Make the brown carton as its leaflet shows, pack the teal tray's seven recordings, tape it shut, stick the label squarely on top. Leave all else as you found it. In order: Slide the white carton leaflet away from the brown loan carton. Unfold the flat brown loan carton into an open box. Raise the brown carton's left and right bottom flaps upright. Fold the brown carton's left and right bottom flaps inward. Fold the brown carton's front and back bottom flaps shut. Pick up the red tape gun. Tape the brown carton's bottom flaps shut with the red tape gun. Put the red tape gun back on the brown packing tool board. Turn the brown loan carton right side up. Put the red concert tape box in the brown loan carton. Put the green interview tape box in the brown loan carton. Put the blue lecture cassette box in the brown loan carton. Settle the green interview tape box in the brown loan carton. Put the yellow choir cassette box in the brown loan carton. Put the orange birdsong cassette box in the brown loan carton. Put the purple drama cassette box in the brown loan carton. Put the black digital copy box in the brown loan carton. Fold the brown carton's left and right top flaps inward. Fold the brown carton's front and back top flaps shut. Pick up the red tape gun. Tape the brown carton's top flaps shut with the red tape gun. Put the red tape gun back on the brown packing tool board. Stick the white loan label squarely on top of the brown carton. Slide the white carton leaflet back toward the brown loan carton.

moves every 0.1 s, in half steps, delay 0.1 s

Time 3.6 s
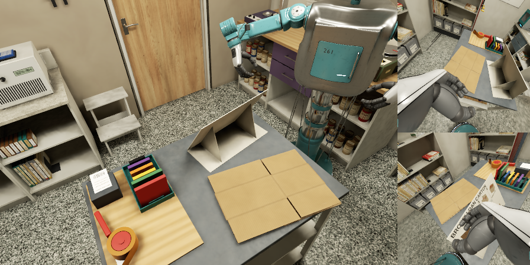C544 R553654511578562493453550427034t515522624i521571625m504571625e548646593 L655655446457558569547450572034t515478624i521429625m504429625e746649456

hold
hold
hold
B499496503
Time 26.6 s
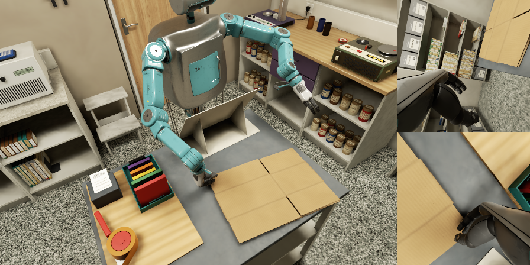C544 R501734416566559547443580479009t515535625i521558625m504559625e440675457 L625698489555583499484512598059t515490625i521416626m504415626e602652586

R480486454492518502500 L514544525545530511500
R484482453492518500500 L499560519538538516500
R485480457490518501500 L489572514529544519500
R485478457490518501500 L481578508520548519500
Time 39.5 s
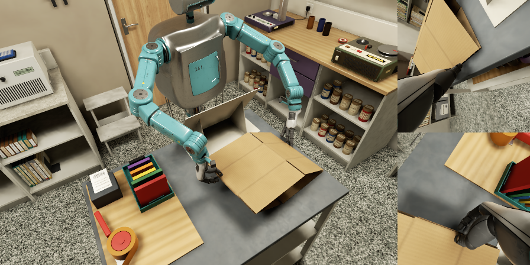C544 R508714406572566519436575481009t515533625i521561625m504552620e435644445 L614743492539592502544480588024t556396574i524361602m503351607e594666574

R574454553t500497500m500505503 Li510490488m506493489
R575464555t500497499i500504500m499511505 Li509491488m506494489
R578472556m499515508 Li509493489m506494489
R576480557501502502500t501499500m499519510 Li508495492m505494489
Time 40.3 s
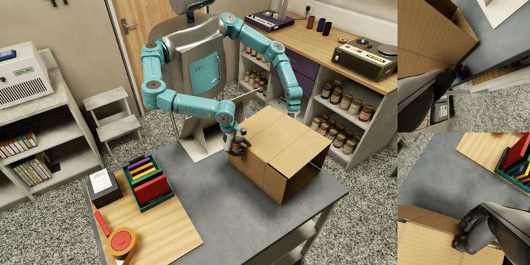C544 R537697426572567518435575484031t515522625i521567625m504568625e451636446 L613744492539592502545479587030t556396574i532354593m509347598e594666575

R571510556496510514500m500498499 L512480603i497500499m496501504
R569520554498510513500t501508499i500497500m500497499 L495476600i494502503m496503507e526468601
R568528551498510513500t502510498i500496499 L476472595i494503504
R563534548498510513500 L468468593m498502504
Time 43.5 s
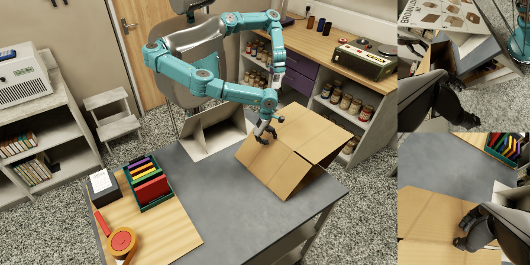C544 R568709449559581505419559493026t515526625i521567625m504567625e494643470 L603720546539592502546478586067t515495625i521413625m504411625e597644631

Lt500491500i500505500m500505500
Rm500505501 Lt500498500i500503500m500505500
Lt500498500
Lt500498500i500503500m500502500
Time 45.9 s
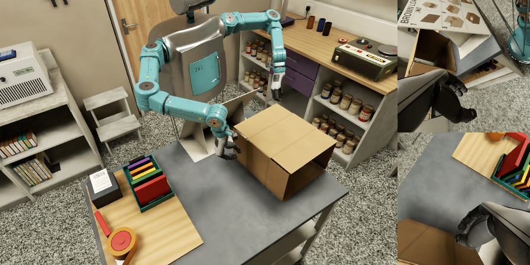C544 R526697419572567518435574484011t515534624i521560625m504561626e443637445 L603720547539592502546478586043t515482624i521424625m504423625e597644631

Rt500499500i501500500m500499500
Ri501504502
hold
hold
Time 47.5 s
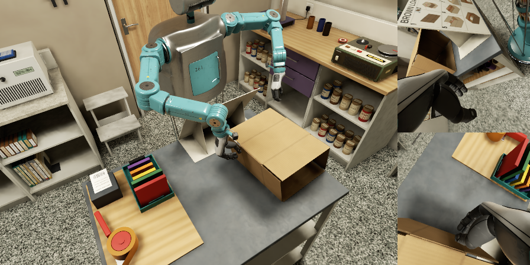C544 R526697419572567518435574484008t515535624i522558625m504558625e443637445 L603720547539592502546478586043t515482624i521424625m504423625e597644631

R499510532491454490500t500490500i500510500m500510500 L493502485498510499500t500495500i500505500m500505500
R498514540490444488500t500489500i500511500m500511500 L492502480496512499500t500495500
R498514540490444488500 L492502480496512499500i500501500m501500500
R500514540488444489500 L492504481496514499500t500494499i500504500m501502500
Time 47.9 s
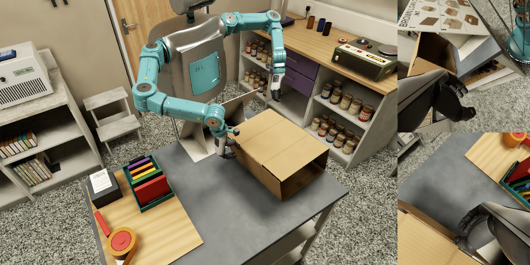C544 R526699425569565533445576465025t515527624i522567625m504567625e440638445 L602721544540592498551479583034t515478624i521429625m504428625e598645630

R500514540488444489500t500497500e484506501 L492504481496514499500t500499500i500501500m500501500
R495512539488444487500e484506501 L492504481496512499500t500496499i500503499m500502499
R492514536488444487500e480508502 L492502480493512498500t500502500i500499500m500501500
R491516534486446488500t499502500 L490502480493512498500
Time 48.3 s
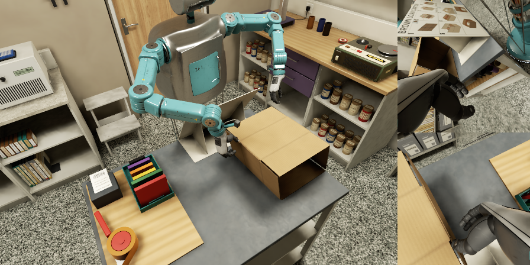C544 R525701434557563553471575441034t516521624i522570625m504570625e436640445 L600721540540591492559482579029t515475624i521431625m504429625e599647627

R491518534486446488500 L490504480496512499500
R491518532484444488500t497505500 L492504480496512499500
R491514526483446486500t499503500 L492502480493512498500
R488512522483446486500t500501500 L492502481493512498500
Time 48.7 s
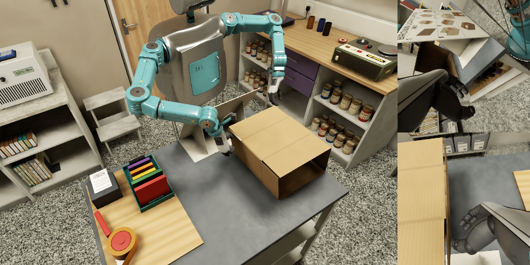C544 R523704441539565565504570428033t515523624i522570625m504570625e432643446 L599722535540590485565484574031t515476624i521430625m504430625e599648625

R485514521483448486500 L492502480493512498500
R489512518483448484500 L492502480493512498500
R488512516481448485500e490504501 L490502480493512498500
R489510512480448483500e490502501 L490500480493512498500
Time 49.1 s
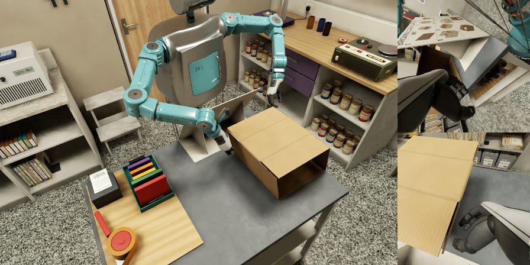C544 R520706445523569568534560428031t515524624i522570625m504570625e429645446 L597722531540589478570486570031t515476624i521430625m504430625e600649623

R488512508478448484500 L492500480491512498500
R487512506478448484500 L492500480491510498500e504500486
R490512507478448484500 L492502480493510498500
R491512505478450484500 L491500478493512498500
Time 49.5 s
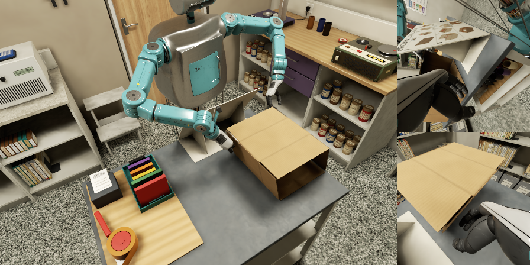C544 R516709447504579561569542441031t515524624i522570625m504570625e427646447 L595722526538587469576489564031t515476624i521430625m504430625e600651621

R490512503478450482500 L492502480491512498500
R492512502476450482500 L492502480491510498500
R494510502475450480500 L490502480491510497500
R495512504475452480500 L489500478491510497500
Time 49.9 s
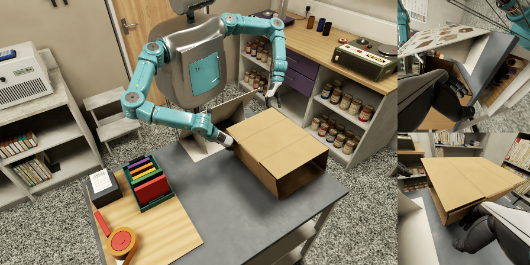C544 R514712448495588547591524465031t515524624i522570625m504570625e425648447 L593723522537584461581492558031t515476624i521430625m504430625e601652618

R495510504475452480500 L492500480491510497500
R497508505473452481500 L494498479491508498500
R500508506471454480500e494502502 L494500479489508497500
R502508508471454480500 L492500480489508497500
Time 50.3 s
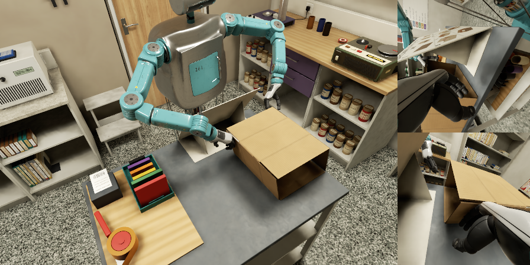C544 R513715447495596528600507496031t515524624i522570625m504570625e424651448 L591722517536581453585494553031t515476624i521430625m504430625e601653616

R503506510471454480500 L492500480489508497500
R504506513470454478500 L492498480491508497500
R507504515470456476500 L491498478491508497500
R509502516470458476500 L494498479489508497500
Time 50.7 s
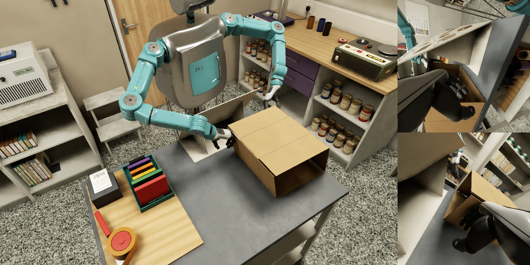C544 R514716448502600509597495524031t515524624i522570625m504570625e422652449 L590722513534577446587496549031t515476624i521430625m504430625e601655613

R510502518468458476500 L494500479489508497500
R510502520466458477500 L494500479488506495500
R511500524466458477500 L494500479488506495500
R514496527466460477500 L494498481488506495500
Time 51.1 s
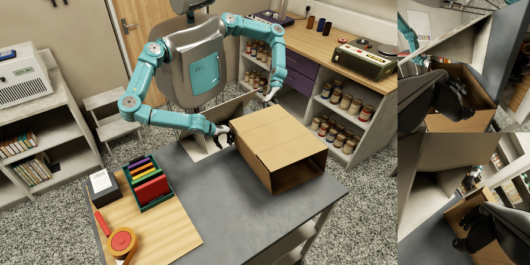C544 R517716452522597487581489558031t515524624i522570625m504570625e420654450 L588722507533571437590497544031t515476624i521430625m504430625e600658611

R517494528465462475500 L494498481488506495500
R517494528465462475500 L494498479488506495500
R514496527468464476500e499504502 L496498480489504497500
R510496518479476485500 L497498489493502498500
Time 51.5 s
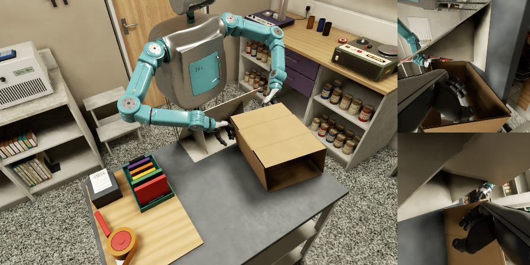C544 R521715457544586473560494580031t515524624i522570625m504570625e419656451 L587721503532564430592497540031t515476624i521430625m504430625e600661610

R504498507492492494500 L499500496
hold
hold
R491508492517514509500 L507500510501496504500
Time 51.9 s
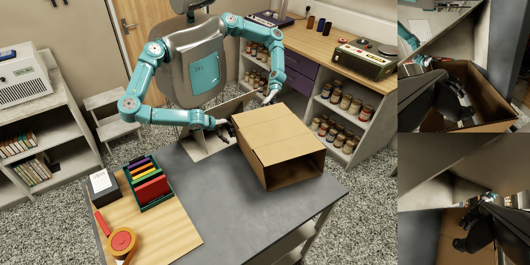C544 R523714459552580470551499586031t515524624i522570625m504570625e419656451 L586721501532561428592498539031t515476624i521430625m504430625e599662609

R483518486533530519500 L515502523502492506500
R478522482540538523500 L519502530502490508500
R478524482541538525500 L519502528502488508500
R478522482541538525500 L520500525503488510500
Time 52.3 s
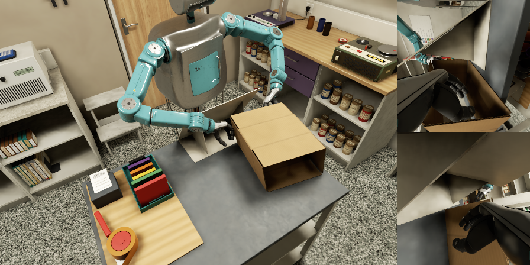C544 R519718457539590479565489575031t515524624i522570625m504570625e419657451 L589721505533563430590500543031t515476624i521430625m504430625e599662613

R481522485540538523500 L522500525503488510500
R482520489540538523500 L524500524503488510500
R483518493539538524500e505496496 L525500522503486511500
R486516494539540524500e507494496 L528502517502486512500
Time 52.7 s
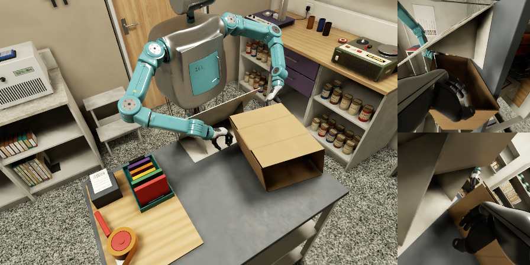C544 R514722455520598499585484550031t515524624i522570625m504570625e419657451 L593721510535567435586505551031t515476624i521430625m504430625e598660618

R486516494539540524500 L531502512502488512500
R486518496537540524500 L531502505502488514500
R487518500537540524500 L530500501500488515500
R492516502537540524500 L528502496500488515500
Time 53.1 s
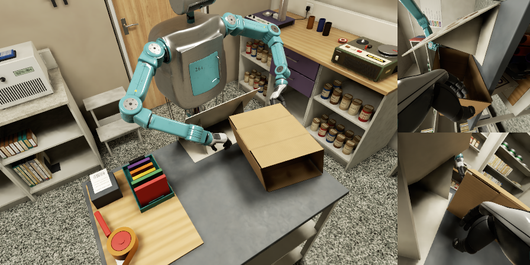C544 R511726454505597523598490520031t515524624i522570625m504570625e420657451 L599722513534571439580512559031t515476624i521430625m504430625e597661620

R493516504535542525500 L529502493502488514500
R494516506535542525500 L532502488502488514500e504504484
R494518506535542525500 L531502484500488515500e502506480
R496516507535542525500 L530502481500490515500e502510479
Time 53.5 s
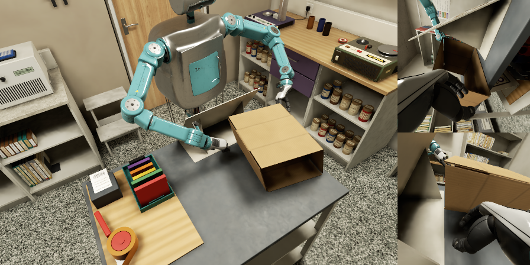C544 R509729456499588547599506489031t515524624i522570625m504570625e421657451 L606722512532575442573520566031t515476624i521430625m504430625e597662618

R499516511533542526500 L529502479500490513500e501512477
R502516512533542526500 L528504477500490515500e500514473
R504516513533544526500 L527504477498490515500e498514473
R504514513533544526500 L524506476498490515500
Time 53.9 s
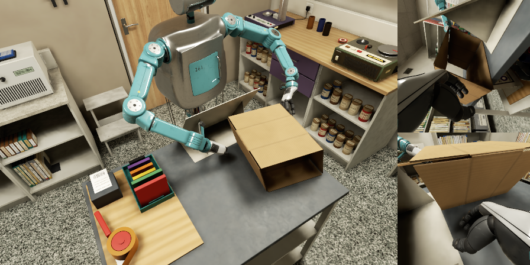C544 R509732459502574567589530465031t515524624i522570625m504570625e423658450 L611723508528578445565527571031t515476624i521430625m504430625e597665613

R504514513530544524500 L524506476500490515500
R506514513531544526500e511496497 L523504474500490515500
R510514512529546527500e515490493 L523504472498492515500
R511512509529546527500 L521508473498492515500
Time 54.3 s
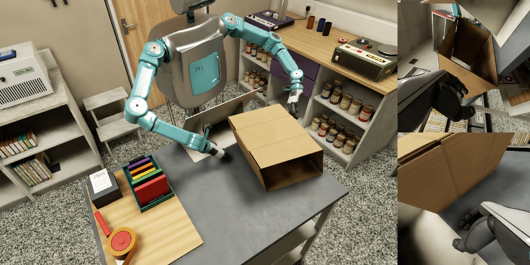C544 R510734462513558580567554450031t515524624i522570625m504570625e425658450 L616724503523581446557534575031t515476624i521430625m504430625e597667607

R512512511529546527500 L520508475498490515500
R511510509529546527500 L518508476498490515500
R513510509529546527500 L515508474499492517500
R514510504527546527500 L513508475499492517500
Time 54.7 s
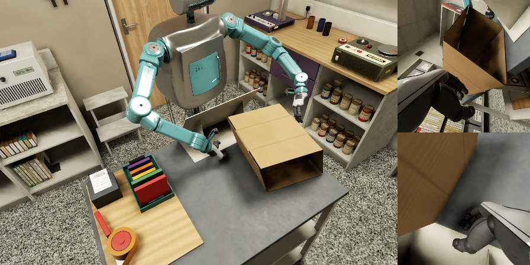C544 R513736465531545584537576446031t515524624i522570625m504570625e428657449 L620726497517583446548541578031t515476624i521430625m504430625e596671600

R513510502527546527500 L512508478498492515500
R512512505527546527500 L509510481498492515500
R511516509530546529500m499504501e526492496 L507510481499492517500
R511516509530546531500m498506501 L504512480499492517500
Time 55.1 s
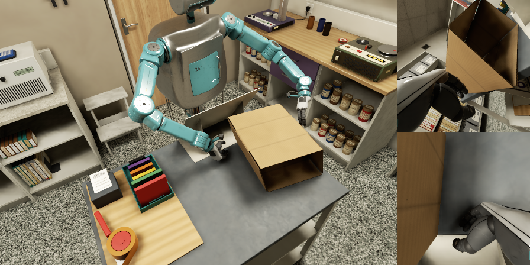C544 R518736464551538577505588453030t515524624i522570625m506566625e432655448 L622728493510584446538547580031t515476624i521430625m504430625e594673592

R511516507532548530500m498508501 L503512482498492515500
R509516503531548528500m498509501 L502512485498492515500
R509514502531548528500m497510501 L500510485499492517500e485516477
R511512501529548527500m497511501 L498512486499492517500e482518476
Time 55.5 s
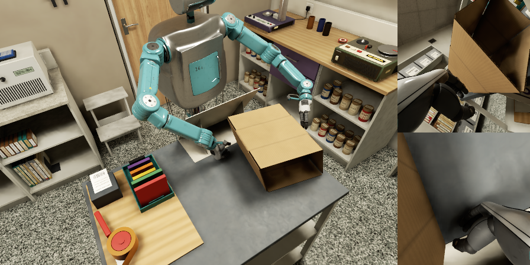C544 R522736462567538563474593473029t515524624i522570625m505565625e438652447 L623730489503584446528552581031t515476624i521430625m504430625e592675586

R512510498529550527500m497511501 L497514489499492517500
R511506497527550527500m498510500 L495512489496492516500
R512500492525550526500 L493512490496492516500
R513494488523550527500 L491512490497494518500
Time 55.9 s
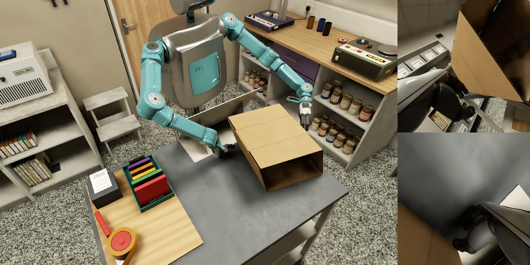C544 R525737460578543545450587503032t515524624i522570625m502571625e443650447 L622732487496583444517556581031t515476624i521430625m504430625e588678581

R514492483521550527500m500502501e529480500 L491514492499494517500
R514490483519550528500m502496500 L489514493499494517500
R514492483519546528500m502494500 L490512495498494515500
R508494491512528517500m502494500 L494508495498496509500
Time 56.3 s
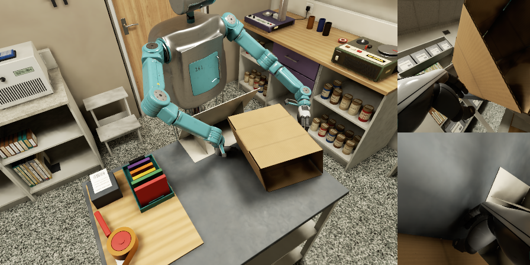C544 R527736456581554523441573535034t515524624i522570625m502576626e449646446 L619735485488581443506558581031t515476624i521430625m504430625e586679577

R503498497504510507500 L498504499
R500500500
hold
hold
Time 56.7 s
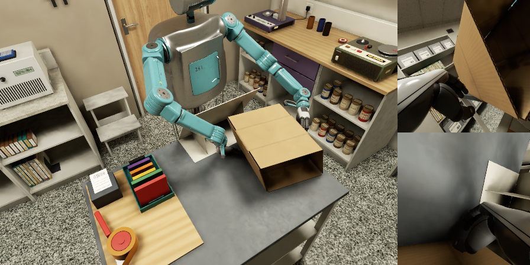C544 R528736455579559516441566546032t515524624i522570625m504571626e451645447 L618736484486580442502559581031t515476624i521430625m504430625e585680576

R509500502 L491500497
R516500504 L481502493
R519500507 L476502490
R519500507 L476502490
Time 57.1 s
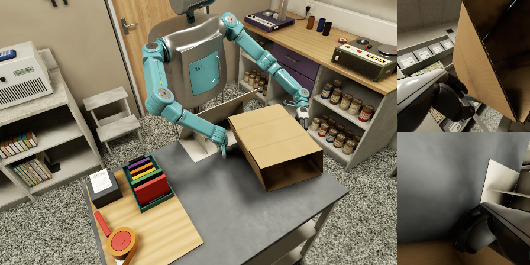C544 R530736455579559516441566546032t515524624i522570625m504570626e453646447 L616736484486580442502559581031t515476624i521430625m504430625e585681578

R518500505500502500500 L477502492
R518500505 L477502494
Rt500499500 L484500496
hold
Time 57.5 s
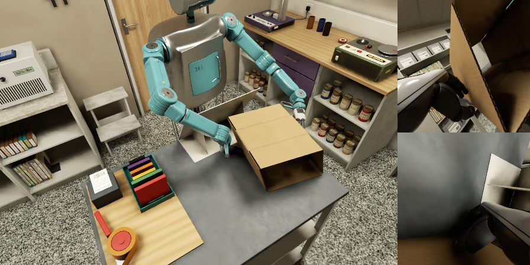C544 R533736456579559516441566547029t516526624i522570625m504570626e455646448 L612736482487580442502559581031t515476624i520431625m504430625e584683581

Rt498494501
Rt497493501 L491502497i502497501
Rt497492501
R502500493500498500500t496491502 L486502489499502502500
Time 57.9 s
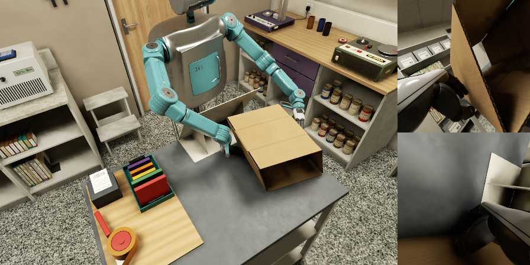C544 R533736456579559515441566547028t517528623i522570625m504570626e456646448 L612736482487580442501559581030t515476624i520432625m504430625e584683581

R495498476500496500500t496491502 L475502478499500502500i502496501
R486498462499494498500t495490502 L465502469500498500500
R485498458499494498500t495490501 L460502466500496500500
R486498460500494500500t494489501 L460502466500496500500i502495501
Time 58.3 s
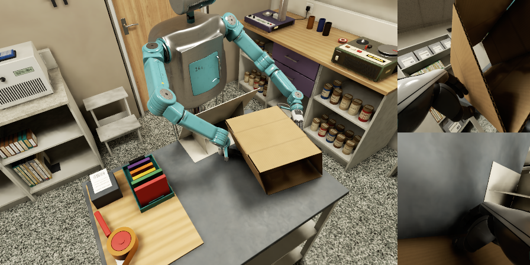C544 R530736451579559517440566545029t517526624i522570625m504570626e454647448 L609736478488580441499559581030t515476624i520432625m504430625e583684581

R490498459500492500500t494489501 L460502466500498500500i503495501
R488498460499492498500t494489501 L460502464500498500500i503494501
R488498460499494498500t494488501 L458502465501498502500
R488498460499494498500t493487500 L456502465501498502500
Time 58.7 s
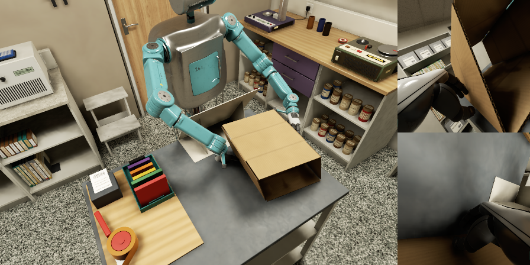C544 R526736442578560520438566543029t517526624i522570625m504570626e452649448 L603736472491580441495559581030t515476624i521431625m504430625e581686579

R488498462499492498500 L455502468500498500500
R487498464500492500500t493487500 L453502468498498501500i503494501
R487498464500492500500e516506504 L451500469498498501500
R485498465e513506502 L451500469500498500500
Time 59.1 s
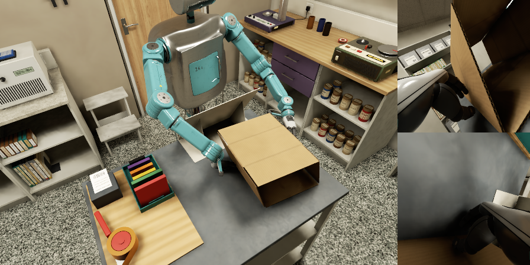C544 R521736433577560523436566540032t515524624i522570625m504570626e451651448 L597736467494580440492559580031t515476624i521430625m504430625e578687577

R482498470499494498500e507506502 L450500471
R477500473499494498500e502506501 L448500474501502502500
R474500477 L447500476
R473500481500496500500t494489501
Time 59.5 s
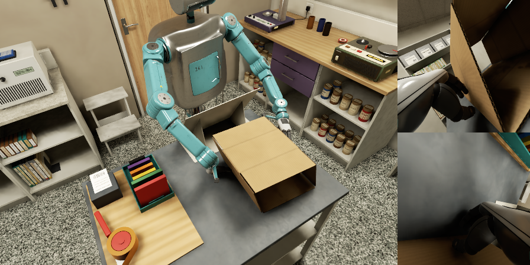C544 R515736426576559526436566538032t515523624i522570625m504570626e451652448 L590736463495580441489559580031t515476624i521430625m504430625e577688576

R474498483 L491500497498504501500
R471498486 L517500509i502495501
R466500483t497495501 L534500515
R471500486t502503500 L531500514i498502499
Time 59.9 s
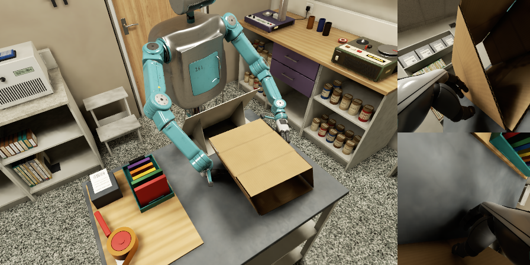C544 R508736422576559527435566538042t510513625i522570625m504570626e449652448 L590737463494580440490559580033t515476624i524425626m504430625e576689575

Rt505509500 Li498504499
Rt505509499 Li498504499
Rt503506499 L501500502
hold
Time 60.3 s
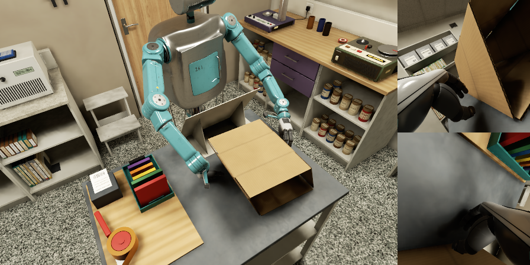C544 R506736421576559527435566537034t514521625i522570625m504570626e447652448 L593737464494580440491559580032t515476624i521429625m504430625e576688576

R498500501499498498500 L499500502
R493498511497482484500 L495496510500506494500
R487496521495466470500 L491492519500512485500
R485494526493458462500 L489490524501514481500
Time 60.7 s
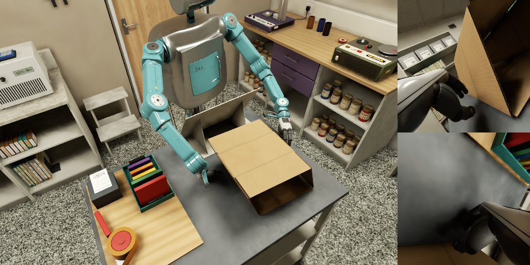C544 R505735423578554532437571531033t515523624i522570625m504570626e445652447 L592736465495580440494559580032t515476624i521429625m504430625e577688577

R487492525492456461500 L487490525499516482500
R487490525492456461500 L487488525499516482500
R487490527492458461500 L487490527499516482500
R483488528488460460500 L487490525499516482500
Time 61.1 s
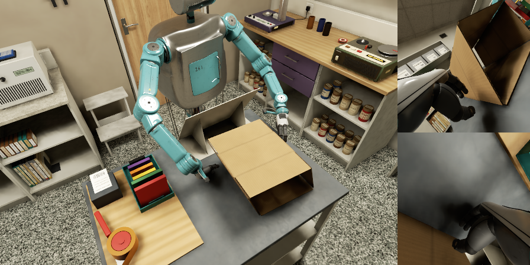C544 R502733429576535554453588509033t515523624i522570625m504570626e437655448 L590734471499580440511560579032t515476624i521429625m504430625e580688583

R481486527485460458500e465500500 L487492525499516482500
R481484527485460458500 L487492525501516481500
R483484526483462459500 L487494525501516483500
R481484529482464460500 L487492525499516484500e517484522
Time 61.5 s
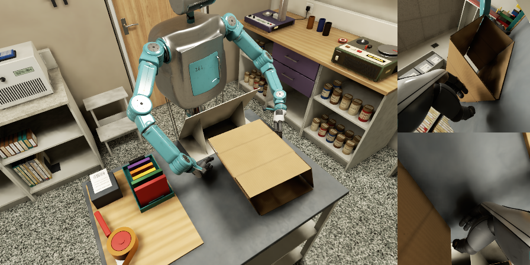C544 R498729435566521572481598490033t515523624i522570625m504570626e429655448 L587732476503580440528557577032t515476624i521429625m504430625e583686589

R481484529481464458500 L484492524499516482500e517486520
R481486529479464458500 L488492522501514481500e514486519
R483486528477466457500 L487494521501516481500e512490517
R482484531475468458500 L487494519499516482500e511488515
